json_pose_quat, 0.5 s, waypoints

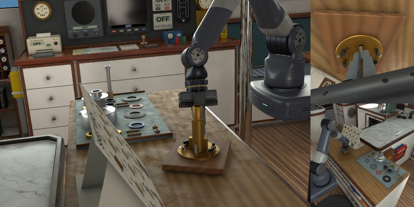R 471 261 930, 5 33 -94, -99 12 -1, 7. Base. Camera 790 1309 1368, -17 -94 -30, -98 19 -6
{"arm": {"position": [0.471, 0.261, 0.930], "rotation": [0.130, -0.652, 0.738, 0.112], "gripper": 0.007}, "base": [0.000, 0.000, 0.000]}

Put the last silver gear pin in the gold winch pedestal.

{"arm": {"position": [0.469, 0.261, 0.925], "gripper": 0.005}}
